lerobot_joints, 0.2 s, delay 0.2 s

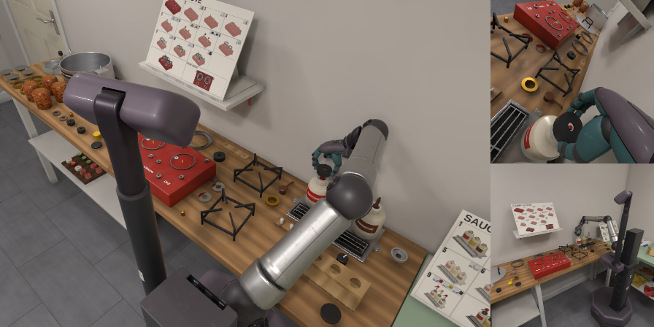R joints 20 47 39 56 9 78 -84, 631 100 174, 0 0 -100, 0 100 0, 46, tips 15 16 124, 24 76 125, 6 77 125, -10 43 56, -22 42 51. Torso joints 616. Base. Camera -252 -216 942, 61 46 -65, 64 -77 5
{"j1.pos": 19.8, "j2.pos": 47.3, "j3.pos": 39.0, "j4.pos": 56.5, "j5.pos": 9.3, "j6.pos": 77.8, "j7.pos": -83.8, "grip.pos": 48, "thumb_x.pos": 15.1, "thumb_y.pos": 15.8, "thumb_z.pos": 124.4, "index_x.pos": 23.6, "index_y.pos": 76.4, "index_z.pos": 125.3, "middle_x.pos": 6.0, "middle_y.pos": 76.6, "middle_z.pos": 125.4, "ring_x.pos": -10.3, "ring_y.pos": 43.1, "ring_z.pos": 55.7, "little_x.pos": -21.9, "little_y.pos": 42.0, "little_z.pos": 50.9, "t1.pos": 615.7, "forward.pos": 0.0, "left.pos": 0.0, "turn_left.pos": 0.0}

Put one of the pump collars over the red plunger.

{"j1.pos": 20.0, "j2.pos": 47.9, "j3.pos": 38.9, "j4.pos": 57.5, "j5.pos": 9.2, "j6.pos": 76.5, "j7.pos": -84.5, "grip.pos": 32, "thumb_x.pos": 15.3, "thumb_y.pos": 27.8, "thumb_z.pos": 122.6, "index_x.pos": 22.9, "index_y.pos": 70.3, "index_z.pos": 124.5, "middle_x.pos": 6.0, "middle_y.pos": 70.4, "middle_z.pos": 124.1, "ring_x.pos": -10.6, "ring_y.pos": 43.5, "ring_z.pos": 55.5, "little_x.pos": -21.5, "little_y.pos": 41.9, "little_z.pos": 50.8, "t1.pos": 615.7, "forward.pos": 0.0, "left.pos": 0.0, "turn_left.pos": 0.0}
